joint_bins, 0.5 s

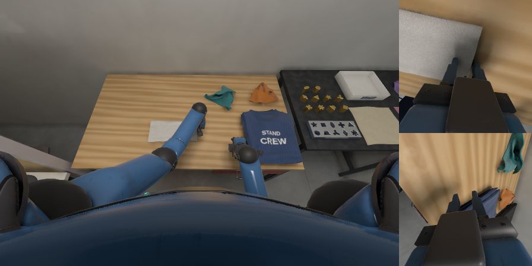R joints -9 -24 124 -5 -66 -81, 414 -182 916, 58 1 -82, 81 1 58, 31. L joints -25 27 55 -7 -85 26, 543 29 816, 1 12 -99, 1 -99 -12, 37. Torso joints 757. Base. Head 0 63. Camera 92 0 1663, 46 0 -89, 0 -100 0

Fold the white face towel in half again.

128 128 128 128 128 128 84 128 129 126 128 128 128 50 128 128 128 128 128 128
